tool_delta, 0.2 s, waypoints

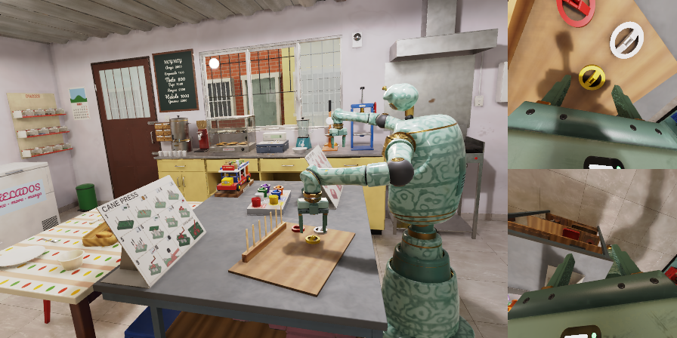R 557 335 2095, 0 100 0, 97 0 24, 69. L 195 495 1109, -1 100 1, 100 1 -7, 76. Base. Camera 1413, -1 21 98, 100 7 0

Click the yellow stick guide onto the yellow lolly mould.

R500500500 L501500515 B500500500
